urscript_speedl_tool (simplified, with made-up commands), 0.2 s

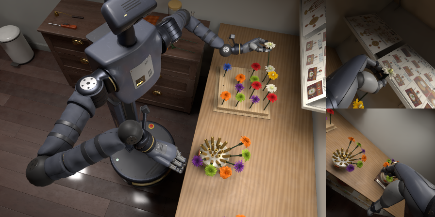R 1 837 318, 0 100 -1, 98 0 -20, 96, tips 15 -12 123, 21 106 124, 4 106 125, -13 107 122, -28 104 102. L 548 930 960, 74 -13 -66, -64 17 -75, 4, tips 15 -37 124, 23 -57 125, 6 -55 125, -10 -43 56, -22 -42 51. Base. Camera 2076, -1 84 54, 100 1 0

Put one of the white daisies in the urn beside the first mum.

right: speedl(in_tool([0.000, 0.000, 0.000, 0.00, 0.00, 0.00]), a=5)
right: rq_move(0)
right: set_thumb([0.000, 0.000, 0.000])
right: set_index([0.000, 0.000, 0.000])
right: set_middle([0.000, 0.000, 0.000])
right: set_ring([0.000, 0.000, 0.000])
right: set_little([0.000, 0.000, 0.000])
left: speedl(in_tool([0.064, 0.233, 0.132, -0.18, 0.16, 0.01]), a=5)
left: rq_move(255)
left: set_thumb([-0.004, 0.005, 0.000])
left: set_index([0.000, 0.000, 0.000])
left: set_middle([0.000, 0.000, 0.000])
left: set_ring([0.000, 0.000, 0.000])
left: set_little([0.000, 0.000, 0.000])
set_base([0.000, 0.000, 0.00])
